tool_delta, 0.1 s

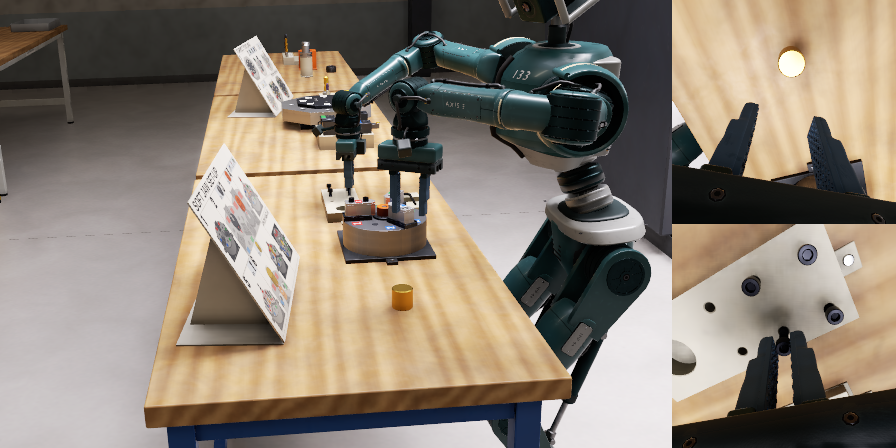R 19 631 2200, 1 100 0, 17 0 98, 12. L 124 496 1548, -1 100 -1, -91 0 42, 42. Base. Camera 692, -1 32 95, 100 2 0

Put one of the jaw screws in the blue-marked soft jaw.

R493486458500500500488 L500500500 B500500500
